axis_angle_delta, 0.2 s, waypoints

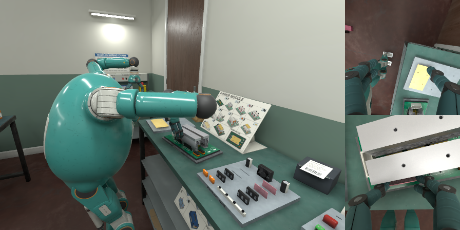R 391 -60 74, 25 4 -97, -1 -100 -4, 51, tips 0 -35 146, 12 35 147, -12 32 147. L 267 403 220, -1 0 -100, 99 15 -1, 105, tips 0 62 145, 12 -61 147, -12 -61 147. Base. Camera -19 -864 482, 41 86 -31, 91 -42 2

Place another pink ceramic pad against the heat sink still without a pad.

right position: 0.0 0.0 -0.4; rotation: 0.11 0.99 0.12 0.5; gripper: 4.9; thumb: 0.0 0.2 0.0; index: 0.0 -0.2 0.0; middle: 0.0 0.0 0.0
left position: 0.0 -0.1 0.0; rotation: -0.73 -0.10 -0.68 0.3; gripper: 10.5; thumb: 0.0 0.0 0.0; index: 0.0 0.0 0.0; middle: 0.0 0.0 0.0
base: 0.0 0.0 0.0
